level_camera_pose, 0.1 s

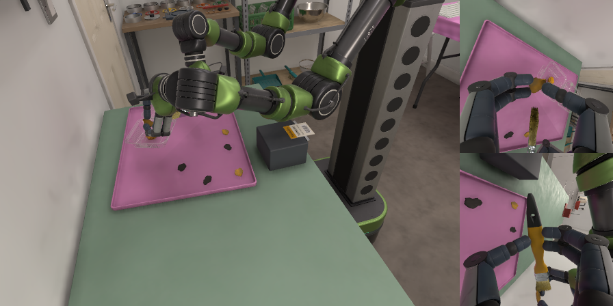R -73 414 684, 35 50 -79, 35 -85 -39, 15, tips 0 -16 129, 12 16 130, -12 16 130. L -234 398 606, -57 78 25, -35 -50 79, 13, tips 0 16 129, 12 -13 131, -12 -14 131. Base. Camera 1411, -5 64 77, 100 7 0
R482604421535550421535415461015t500500500i500500500m500500500 L442600402443578525465450579013t500500500i500500500m500500500 B500500500

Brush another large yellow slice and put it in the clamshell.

R482604421535550421535415461000t500512493i500490495m500490494 L441600402443579525465450579000t500494497i500504499m500504498
